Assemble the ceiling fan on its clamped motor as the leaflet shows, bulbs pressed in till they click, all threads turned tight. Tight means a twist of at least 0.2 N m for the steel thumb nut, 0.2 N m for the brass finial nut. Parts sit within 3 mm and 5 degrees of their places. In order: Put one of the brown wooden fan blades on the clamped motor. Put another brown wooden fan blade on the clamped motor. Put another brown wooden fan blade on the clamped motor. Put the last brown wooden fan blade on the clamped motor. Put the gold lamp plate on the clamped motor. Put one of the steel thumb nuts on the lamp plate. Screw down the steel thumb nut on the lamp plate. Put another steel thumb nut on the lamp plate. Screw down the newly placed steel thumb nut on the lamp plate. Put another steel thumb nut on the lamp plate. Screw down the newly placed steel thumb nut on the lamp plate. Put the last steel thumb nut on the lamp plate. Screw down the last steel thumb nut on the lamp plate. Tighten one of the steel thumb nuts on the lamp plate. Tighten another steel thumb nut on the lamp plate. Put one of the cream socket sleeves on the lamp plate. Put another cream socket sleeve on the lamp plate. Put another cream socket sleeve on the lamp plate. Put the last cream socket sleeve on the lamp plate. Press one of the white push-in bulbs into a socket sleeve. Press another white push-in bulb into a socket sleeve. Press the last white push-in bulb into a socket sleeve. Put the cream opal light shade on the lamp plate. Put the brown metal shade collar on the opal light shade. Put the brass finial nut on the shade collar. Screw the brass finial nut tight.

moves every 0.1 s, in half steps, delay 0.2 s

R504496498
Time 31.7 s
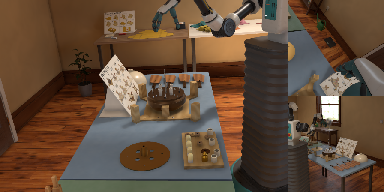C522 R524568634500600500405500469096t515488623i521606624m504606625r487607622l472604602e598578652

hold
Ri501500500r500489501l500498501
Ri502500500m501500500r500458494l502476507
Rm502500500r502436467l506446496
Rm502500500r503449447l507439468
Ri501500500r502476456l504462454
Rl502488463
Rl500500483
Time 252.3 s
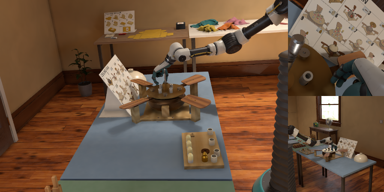C522 R513659686500600500402500520028t514527624i524570625m507570625r490540566l478539560e619607683

R518496470t503497500
R519496477t505498500
R518496490499486499500t505500500
R510496498496464499500t502501500
R504494501493446502500t500502500
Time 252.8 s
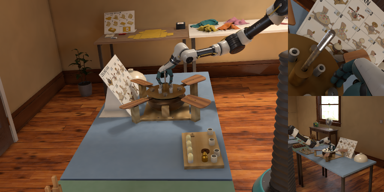C522 R519659680500600500402500520034t514522624i524570625m507570625r490540566l478539560e624609689

R501494501492440500500
R501492501494452500500
hold
hold
R503496497
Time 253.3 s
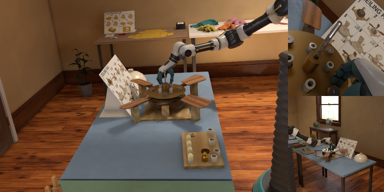C522 R520659680501600495402500479032t515523624i524570625m507570625r490540566l478539560e623602696

hold
Rt500505500i500495500m500495500
hold
Rt500505500i500495500m500495500
Rt500502500i500495500m500495500
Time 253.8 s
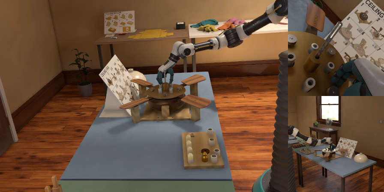C522 R520658680501600495403500477031t515524624i524570625m507570625r490540566l478539560e623602696

Rt500499500i500495500m500495500
Rt500499500i500495500m500495500
Ri500494500m500501500
Rt501513497i499495498m499495498r500500499l501500499
Rt502525492i498491496m499490495r500500497l501500497
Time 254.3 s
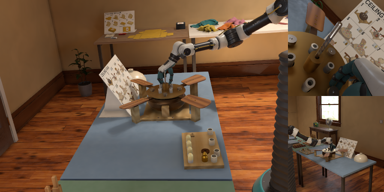C522 R520658680501600495403500477021t515526625i524562626m507563626r490540566l478539560e623602696

Rt502526491i498491495m499489495
R503496500500508500500t502522493i498490497r500500497l501500497
R503496500500526500500i498489497r500500497l501500497
R503496500500542500500t501523492m500489495
R503496500500548500500t501522493m500490496r500500497l500500498
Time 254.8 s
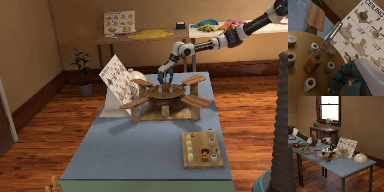C522 R520658680501600495402500479017t516529624i524561625m506562625r490540563l479539557e623602696

R503496500500548500500r500500497l500500498
R503496500500548500500l500500498
R503496500500548500500
R503496500500548500500r500501498l500501498
R503496500501548499500
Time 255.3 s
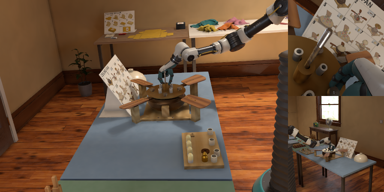C522 R520658680499600494402500519017t514529624i523560625m506562625r490539559l479539553e625608692

R503496500501548499500
R503496500501546501500r500501499l500501499
R504496498501546501500
R503496500501546499500
R503496500501548499500t503522493r499502499l500501500
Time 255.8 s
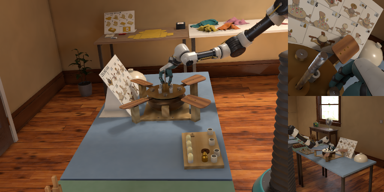C522 R519658680497600495418500558017t514529624i523560625m506562625r490540557l478541551e622612681

R504496498500548500500i499491496
R504496498500546500500
R504496498500546500500
R503496500500548500500t504521493i498491497m500489495
R503496500500536500500t504524491i498489496m499487494
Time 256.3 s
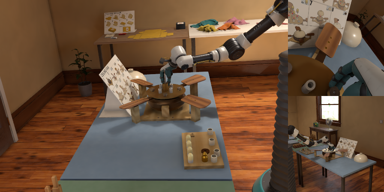C522 R519658680496600497450500586017t514529624i524560625m506562625r490543556l478542551e616611667

R504494498500518500500t504521493i498491497m499489495
Rt505524491i498489496m499487494
Rt504521493i498491497m500489495
hold
hold
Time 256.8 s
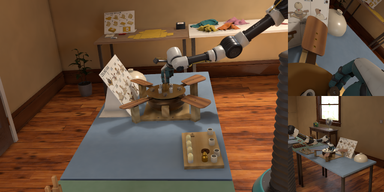C522 R519659680495600498473500596016t514530624i524560625m506562625r490543556l478542551e611606658

hold
R504494498
hold
Rt504522492i498489496m499488495
Rt504521493i498490496
hold
Rt503516495i498492497m500491496
Rt501505499i499497499m500497499
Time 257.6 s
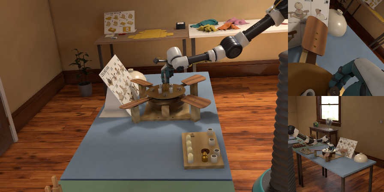C522 R519658680495600498472500596016t515530624i524560625m505562625r490543556l478542551e611606658

Rt500499500i500501500m500501500
Rt500497500i500503500m500503500
Rt500495500i500505500m500505500
Rt500493500i500509500m500507500r500500503l501498503
Rt500496500i500507500m501505500r500499504l500499503
Ri500504500r500498507l501498505
R504496501500496500500r500499504l500499503
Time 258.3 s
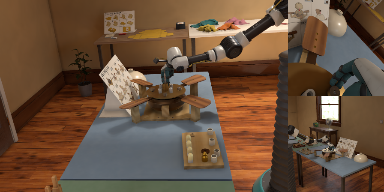C522 R519658680495600498472500596028t515525624i524566625m506568625r490542556l478542551e611606658

R504496501500472500500m500499500r500500504l500500502
R504496501501446501500r500500502l500500502
R506494503501432501500r500500502
R506494500500430500500r500500502
R504494498499428499500r500500502l501500502
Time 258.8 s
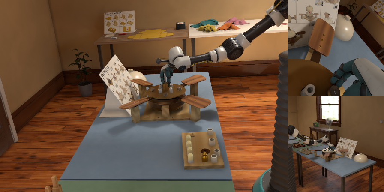C522 R519658680496600498455500589033t515523624i524570625m506570625r490541564l478540557e615610665

R501496499497428500500
R503496500499428501500r500499501
R503496500499428501500l500499501
R503494500499428501500
R501494501499430501500
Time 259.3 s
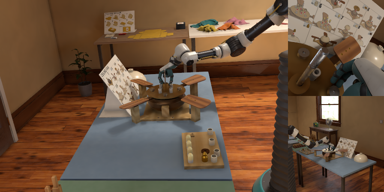C522 R520658680498600496411500545032t515523624i524570625m506570625r490541566l479540559e624611685

R500496500500430500500
R500496500500434500500
R501492499499456501500
R503494500
hold
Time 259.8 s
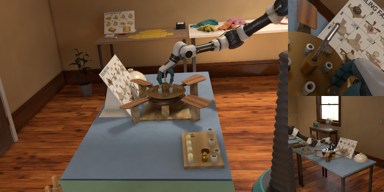C522 R520658680501600496401500483032t515523624i524570625m506570625r490540566l478539560e623603695

hold
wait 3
R503498500
hold
hold
hold
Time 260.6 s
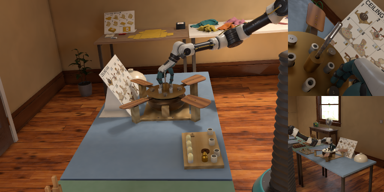C522 R520658680501600495403500476032t515523624i524570625m506570625r490540566l478539560e623602696

Rt500505500i500496500m500495500
hold
Ri500496500m500495500
Rt500504500i500496500m500495500
Rt500499500i500496500m500495500
Ri500496500m500495500
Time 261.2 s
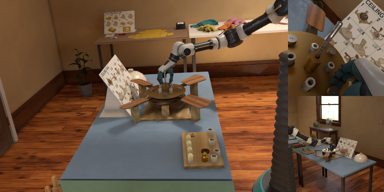C522 R520658680501600495403500476024t515527624i524566625m506565625r490540566l478539560e623602696

Ri500495500m500500499
hold
Ri500495500
Rt501506499i499498499m500495499r500500499l501500499
Rt501514497i498495498m500492498r500500497l501500497
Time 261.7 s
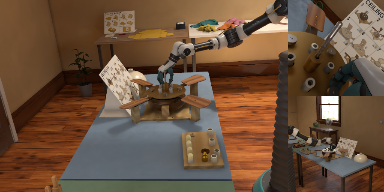C522 R520658680501600495403500476021t515526624i524561626m506563625r490540566l478539560e623602696

Rt502516496i498493497m499491497
R504496498500510500500t502518495i498491497m499490496r500500497l501500497
R503496500500528500500t502520493i498490496m499489495r500500497l501501497
R503496500500542500500
R503496500500546500500t501519494r500500497l500500498
R503496500500548500500r500500497l500500498
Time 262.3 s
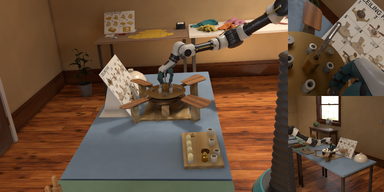C522 R520658680501600495401500485017t515529624i523560625m506562625r490540562l479539556e624603696

R503496500500548500500
R504496498500548500500i499491497r500501497l500501498
R504496498500548500500
R504496498500546500500t501521493i499490497m500488495
R504496498501546499500t502524492i498489496m500487494r500501499l500501499
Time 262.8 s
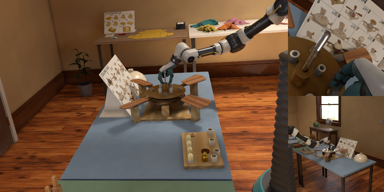C522 R519659680499600495404500527017t515529624i523560625m506562625r490540559l479540553e625609690

R504496498501548499500t502521493i498491497m500488495
R504496498500548500500r500501499l500501499
R504496498500546500500t502523492i498489496m499486494r500501499
R504496498500546500500t503526490i498488495m499485493
R504496498501546499500t503528489i498487495m499484492r499502499
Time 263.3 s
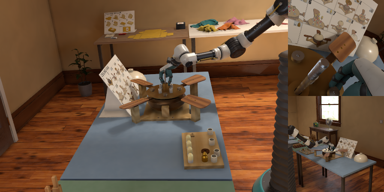C522 R519659680497600496424500565017t514529624i524560625m507562625r490541557l478541551e621613678

R504496498501548499500
R504496498500548500500
R504496498500546500500t503524491i498490496m498485493
R504496498500536500500t504526490i497489496m498484492
R504496498500518500500t505527490m498483492
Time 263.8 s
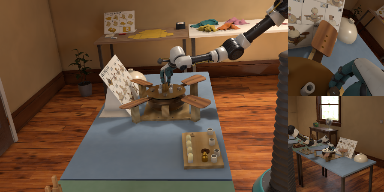C522 R519659680495600498457500590016t513530624i524559625m508562625r490543556l478542551e614610664

hold
R504494498500500500500
hold
hold
Rt502514496i499494498m499491497
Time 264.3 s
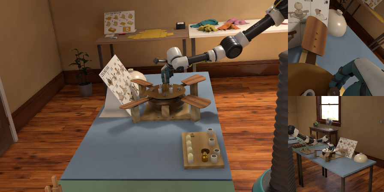C522 R519659680495600499473500596016t514530624i523559625m507562625r490543556l478542551e611606658

Rt501500500i501500500m500499500
Rt500498500i500502500m500502500
R504496498t500496500i500504500m500504500
Rt501493500i500509500m500507499r500499502l500499501
Rt501495500i500510500m500507499r501496503l501497503
Ri500506500m500504499r500499505l501498505
Rt501500500m500501500r500499504
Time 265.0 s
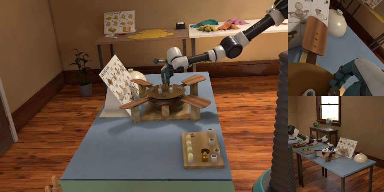C522 R519659680495600499473500596025t514525624i524564625m507567625r490543556l478541551e611606657

R504496501500490500500r500501505
R504496501500474500500r500499505l500501503
R504496501501462499500
R504494501501458499500r500500502l500500502
R503494500501456499500r500500501l500500501
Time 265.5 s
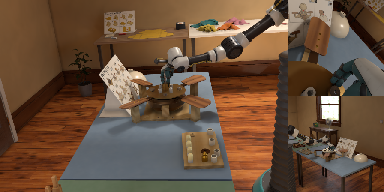C522 R519659680496600498465500594033t515523624i524571625m507571625r490541563l479539556e612608660

R503496500500456500500
R503496500500456500500l500500501
R503496500501458499500
R503496500501458499500
R503496500501456499500l501499501
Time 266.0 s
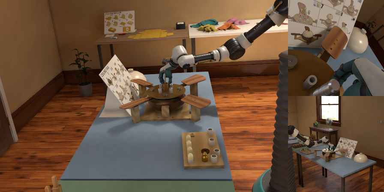C522 R519659680498600498432500573033t515523624i524571625m507571625r490540566l478540559e619613673

R504496498501456499500
R503496500500458500500
R503496500500458500500
R503496500501456499500
R499496501501466499500
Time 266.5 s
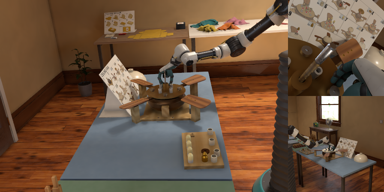C522 R519659680500600499409500541033t515523624i524571625m507571625r490540566l479539560e623611684

R490496502500482500500
R484496493
R481496482
R477496478t501504500
R468496484t502507500
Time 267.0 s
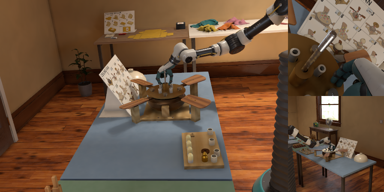C522 R518659680501600500402501519036t514520624i524571625m507571625r490540566l479539560e622609686

R467496499t501508500
R471496516t500510499
R484496529
R499496535t498504499
R515494534t498499500
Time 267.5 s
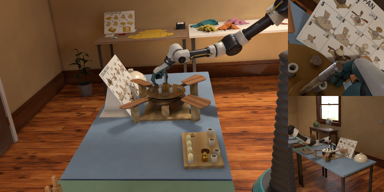C522 R510659679501600500402501519032t517524625i524571625m507571625r490540566l479539560e615607675

R527494523t499497500
R534494510
R538496498t500496500
R533496482t501495501
R525498468t501494501
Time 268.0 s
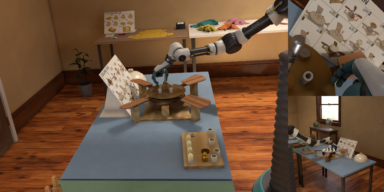C522 R513659686500600500402500519029t515527623i524571625m507571625r490540566l479539560e618606683

R509496462t504494502
R492496462t505497501
R477496469
R467496482t504504500
R467496499t502505499
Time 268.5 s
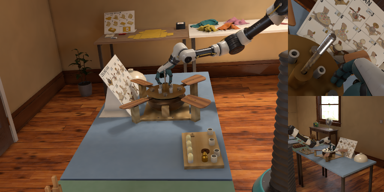C522 R517659680500600500402500519038t513517625i524571625m507571625r490540566l479539560e621609685

R474496516t500506499
R485496527t499505499
R499494535t498503500
R514494535t497501500
R528496526t497499500
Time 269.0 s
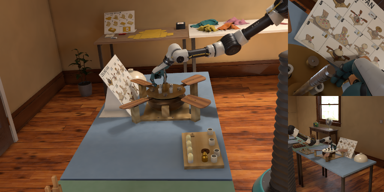C522 R509659680501600500402501519032t519524624i524571625m507571625r490540566l479539560e614606674

R536498512t496497500
R540496496t497496501
R535496481t499494501
R523496470t501495501
R516496468t503496501
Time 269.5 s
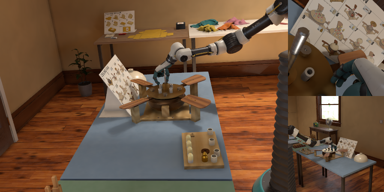C522 R515659686500600500402500519029t513527624i524571625m507571625r490540566l479539560e620607685

R518496478t504498500
R518496490499488501500t504500500
R510494498496464502500t502502500
R503494500493446499500t500502500
R501492501492440500500
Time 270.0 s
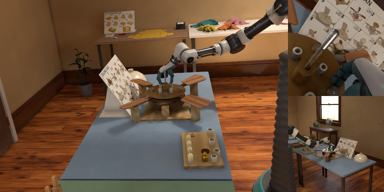C522 R520659680500600500401500516035t515521625i524571625m507571625r490540566l479539560e624609690

R500492500493452502500
hold
hold
R503496497500500500500
hold
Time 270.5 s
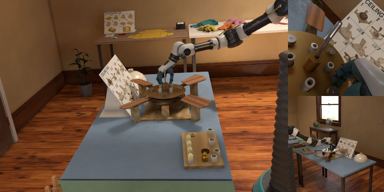C522 R519658680501600495403500476033t515523625i524571625m507571625r490540566l479539560e623602696

R504496498
hold
hold
Rt500506500i500496500m499496500
hold
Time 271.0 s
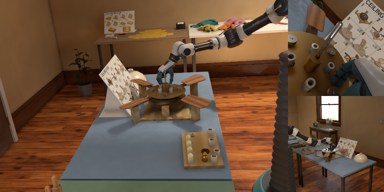C522 R520658680501600495403500476033t515523625i524571625m507571625r490540566l479539560e623602696

Ri500495500m500496500
Rt500505500i500495500m500496500
Rt500500499i500495500m500496500
Ri500495500m500496500
Ri500495500m500496500
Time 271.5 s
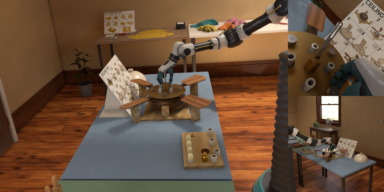C522 R520658680501600495403500476023t515528625i524565625m506566625r490540566l479539560e623602696

Ri500495500m500501500
Rt500504499i499498499m500498499
Rt502517496i498494497m500493497r500500498l500500498
Rt502523493i498491496m499490496r500500497l501500497
Rt502518495i499492497m499492497
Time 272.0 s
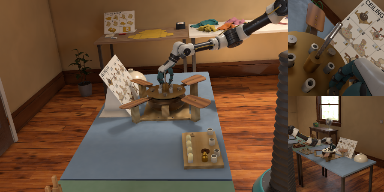C522 R519658680501600495403500476019t515527624i524560625m506563625r490540566l479539560e623602696

R503496500500510500500t502519494i499490497m499491496r500500497l501501497
R503496500500528500500t502519494m500490496r500500497
R503496500500542500500t502521493i498489497m500489496l500500498
R503496500500546500500t502522493m500488496r500500497l500500498
R503496500500548500500t503523492m499488495l500500498
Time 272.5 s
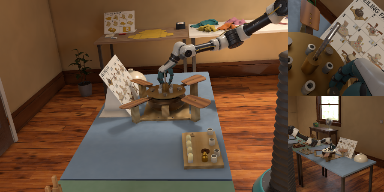C522 R520658680500600495401500489016t514529624i524559625m506562625r490540561l479540555e624603696

R503496500500548500500t504523492i498489496m499487495r500501497l500501498
R503496500501548499500t506526490i498488495m499485493l500501498
R503496500501548499500t507529489i497487495m499484493
R503496500500548500500m499484492r499501498l500501498
R503496500500548500500t509529489
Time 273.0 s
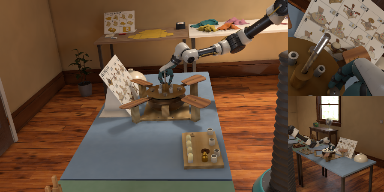C522 R519658680499600495405500531015t512530624i525558625m506563625r490541558l479540552e625609690

R503496500500548500500r500501499l500501499
R504496501501548499500
R504496501503540500500t511529489r500502500
R504496501503528500500
R504496501500520500500t513529488i497487494
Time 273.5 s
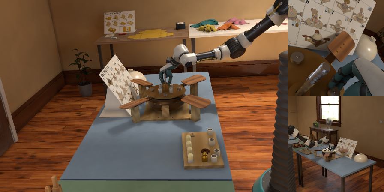C522 R519658680497600496426500567014t509531623i524557625m505562625r490542556l478542551e621613678

R504496501500518500500
R504496501500516500500t515529488m500483492
R504496501500516500500
R504496501500516500500
R504496501500518500500
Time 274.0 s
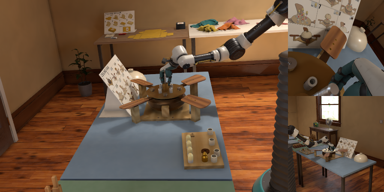C522 R519658680496600497438500579014t509531623i524557625m505563625r490543556l478542551e619612671

R504496501500518500500t516529488
R503496500500500500500
R503496500500492500500t517529488
hold
hold
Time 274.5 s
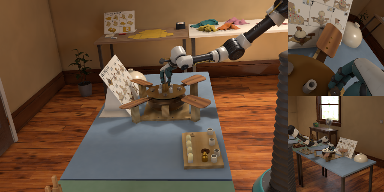C522 R519659680496600497444500583014t510531623i524557625m504562625r490543556l478542551e617612668

hold
Rt514527490m501485493
Rt507512497i498494498m501493497
Rt500499500i500501500m499500500
Rt500498500i500503500m499502500
Rt501496500i500505500m499504500
Rt503493500i501512500m500509500r500499502l500499501
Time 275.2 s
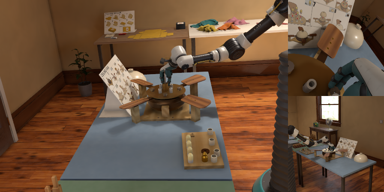C522 R519658680496600497443500582017t510529624i525558625m505564625r490543556l478542551e617612669

Rt504494500i500513500m501507500r500498506l501498505
R504494498t503497500i499509500m502503500r500499504l500499504
Ri499502501r500497504l500499503
Rt501501501r500498504l500500502
hold
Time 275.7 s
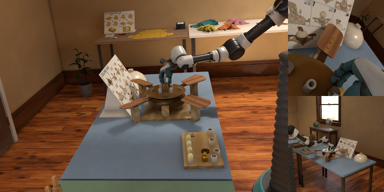C522 R519658680496600497443500582035t514522624i524572625m506571625r490542561l478540555e617612669

hold
Rt501501500r500501502l500500502
hold
R504474498
R504446498500498500500l501500501
R514440491500482500500
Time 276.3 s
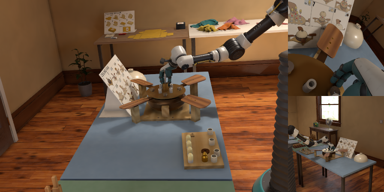C522 R519658680496600497444500583032t515523625i524571626m506571625r490540566l478540558e617612669

R531456477501462499500
R543470466503448497500l500499501
R543470464503442497500
R539468465501446499500
R532470469501454499500
